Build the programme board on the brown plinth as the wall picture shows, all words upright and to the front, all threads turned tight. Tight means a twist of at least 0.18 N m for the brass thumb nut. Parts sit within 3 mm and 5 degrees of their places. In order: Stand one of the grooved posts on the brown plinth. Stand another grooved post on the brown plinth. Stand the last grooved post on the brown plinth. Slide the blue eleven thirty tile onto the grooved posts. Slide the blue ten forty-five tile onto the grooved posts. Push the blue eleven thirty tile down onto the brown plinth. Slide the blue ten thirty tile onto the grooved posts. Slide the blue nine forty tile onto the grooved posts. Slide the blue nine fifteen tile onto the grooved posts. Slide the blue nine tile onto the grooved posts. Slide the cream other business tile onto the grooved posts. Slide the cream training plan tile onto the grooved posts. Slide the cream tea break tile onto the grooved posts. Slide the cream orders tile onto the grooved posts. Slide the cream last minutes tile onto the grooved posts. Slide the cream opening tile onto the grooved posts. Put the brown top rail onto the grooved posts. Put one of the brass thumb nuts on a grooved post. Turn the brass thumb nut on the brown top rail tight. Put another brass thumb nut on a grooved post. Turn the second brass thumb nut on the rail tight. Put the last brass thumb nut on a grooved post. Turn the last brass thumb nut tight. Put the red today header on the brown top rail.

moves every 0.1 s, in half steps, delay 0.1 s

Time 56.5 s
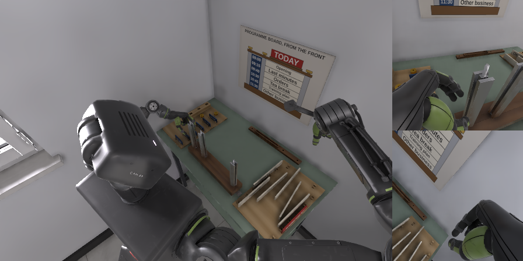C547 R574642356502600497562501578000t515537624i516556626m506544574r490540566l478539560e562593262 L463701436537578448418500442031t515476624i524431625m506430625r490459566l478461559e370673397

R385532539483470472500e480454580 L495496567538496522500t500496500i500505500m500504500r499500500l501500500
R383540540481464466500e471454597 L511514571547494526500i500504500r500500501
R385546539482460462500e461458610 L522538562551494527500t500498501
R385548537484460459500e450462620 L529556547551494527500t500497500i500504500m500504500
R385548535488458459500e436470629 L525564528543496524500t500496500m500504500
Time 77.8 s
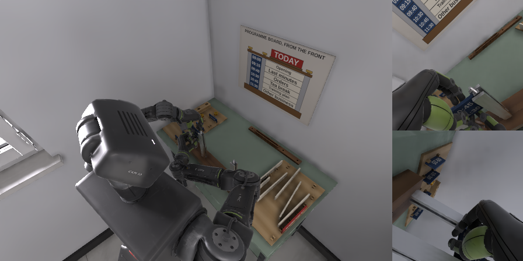C547 R474700417573517566433500575000t515537624i516556626m506544574r490540566l478539560e520673333 L476685417505600505418507443017t515469625i524438625m507437625r490460563l479461557e381660412

L498452500r500500502l500500502
L494434505r500500502
Rt499500500 L488434519
R500498498e497510494 L477454536
R500502498e495518488 L464482560500500498500t500496499i500501500m499502499
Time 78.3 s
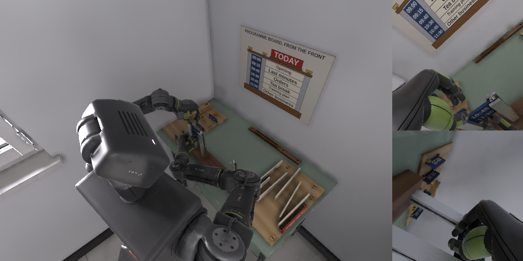C547 R474700417573517566433500575000t515537625i516556626m506544574r490540566l478539560e520674333 L472671423505600505418507443017t515469625i524438625m507437625r490459566l478461559e381654414

R500510498500500502500e495520486 L448504584t500493499i499502500m499503499r500500498l501500498
R500516496498500502500e493520489 L443526590500498498500t500497500i500501500m500501500r500501500l501500500
R500518496e493520487 L446546588t500496499i500502500m500502500r500500499l500500499
R500518498498500502500e491520487 L457570573500498498500t500503500i501500500m500500501r500500502l500500501
R502520498e491520487 L469596553
